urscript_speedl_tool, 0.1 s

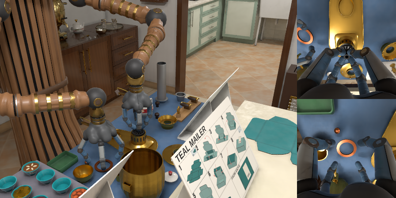R -212 755 963, 0 100 0, 98 0 19, 100, tips 0 -60 179, 59 0 178, 0 60 179, -59 0 179. L -65 689 1107, 0 100 1, -19 -1 98, 15, tips 0 17 178, 17 0 178, 0 -18 179, -18 0 179. Base. Camera 1504, -1 45 89, 100 2 0

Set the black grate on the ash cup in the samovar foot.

speedl(in_tool([0.000, 0.000, 0.000, 0.00, 0.00, 0.00]), a=5) # right
rq_move(124) # right
set_thumb([0.000, 0.000, 0.000]) # right
set_index([0.000, 0.000, 0.000]) # right
set_middle([0.000, 0.000, 0.000]) # right
set_ring([0.000, 0.000, 0.000]) # right
speedl(in_tool([0.004, -0.002, 0.063, 0.00, 0.00, 0.00]), a=5) # left
rq_move(254) # left
set_thumb([0.000, 0.000, 0.000]) # left
set_index([0.000, 0.000, 0.000]) # left
set_middle([0.000, 0.000, 0.000]) # left
set_ring([0.000, 0.000, 0.000]) # left
set_base([0.000, 0.000, 0.00])
